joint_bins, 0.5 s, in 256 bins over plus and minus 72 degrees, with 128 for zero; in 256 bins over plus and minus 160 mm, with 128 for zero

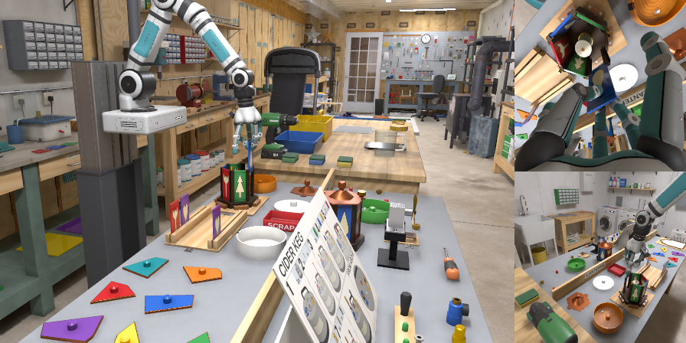R joints 0 20 121 1 33 -1, 533 6 237, 11 1 -99, 99 2 11, 2, tips 0 -7 146, 89 -29 145, 6 8 148, -5 8 148, -89 -29 145. Torso joints 791. Base. Camera 1043 -1468 554, -30 92 -26, 95 31 1

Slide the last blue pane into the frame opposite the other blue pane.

128 147 127 128 110 128 0 128 128 128 128 128 128 128 128 128 128 128 128 128 128 128 128 128 128 128
